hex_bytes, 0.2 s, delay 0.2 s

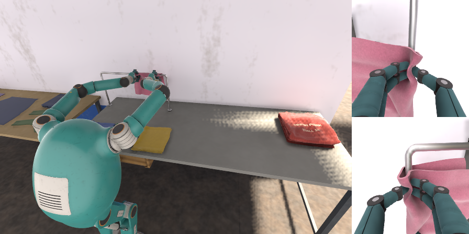R -189 541 1433, 24 13 96, -3 99 -13, 3, tips 0 -11 143, 12 9 146, -12 8 146. L -351 540 1477, 22 14 96, 4 -99 14, 3, tips 0 10 143, 12 -10 145, -12 -10 145. Base. Camera 1683, -3 55 83, 100 6 0

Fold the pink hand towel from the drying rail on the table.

7FA7FE7DF800800800FFF8008008008008008008008008007F77FB7E0800800800FFB800800800800800800800812800800800800
